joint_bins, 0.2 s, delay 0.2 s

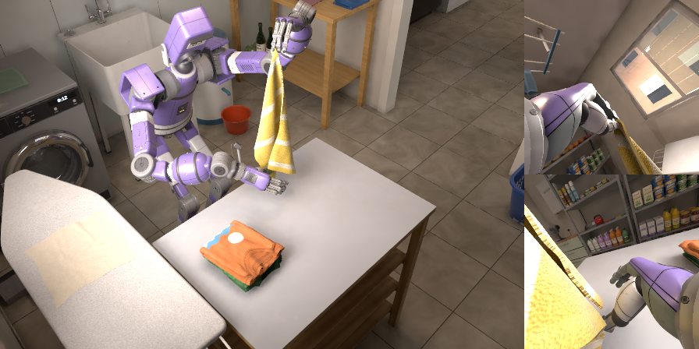R joints 87 35 -53 90 62 -40 66, 655 -21 915, 6 82 -57, 100 -8 0, 73, tips 15 3 124, 21 91 126, 4 90 125, -12 91 122. L joints 132 13 -14 56 87 -73 -23, 607 35 1402, 34 -75 -57, -23 52 -82, 0, tips 16 -44 124, 22 -52 126, 5 -43 122, -13 -47 122. Torso joints 340. Base. Camera 1584 -920 2102, -55 49 -67, 69 73 -3

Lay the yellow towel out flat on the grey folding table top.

134 130 132 139 126 115 139 193 128 128 128 128 128 128 128 128 128 128 128 128 128 128 128 127 128 128 127 0 128 128 128 128 128 128 128 128 128 128 128 128 128 128 128 128
